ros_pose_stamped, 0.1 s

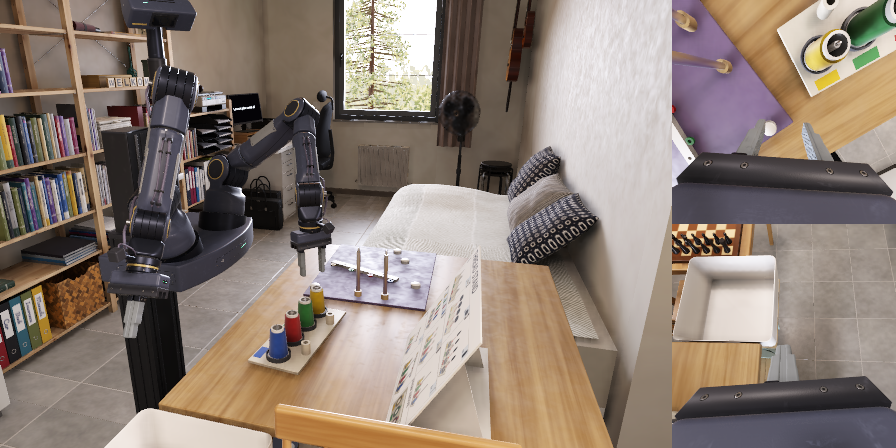R 227 -543 955, 6 -53 -85, -99 -10 0, 0. L 447 -39 908, 4 -4 -100, -66 -75 1, 52. Base. Camera 865 -1249 1465, -26 91 -31, 96 28 0
right_pose: {position: {x: 0.2266, y: -0.5428, z: 0.9547}, orientation: {x: 0.714, y: -0.643, z: 0.206, w: 0.186}}
right_gripper: {position: 0.0000}
left_pose: {position: {x: 0.4469, y: -0.0386, z: 0.9078}, orientation: {x: 0.936, y: -0.351, z: 0.025, w: 0.013}}
left_gripper: {position: 0.0524}
base: {forward: 0.0000, left: 0.0000, turn_left: 0.000}

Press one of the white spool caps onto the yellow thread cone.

right_pose: {position: {x: 0.2267, y: -0.5427, z: 0.9548}, orientation: {x: 0.714, y: -0.643, z: 0.206, w: 0.186}}
right_gripper: {position: 0.0003}
left_pose: {position: {x: 0.4414, y: -0.0061, z: 0.8842}, orientation: {x: 0.939, y: -0.345, z: 0.006, w: 0.002}}
base: {forward: 0.0000, left: 0.0001, turn_left: 0.000}
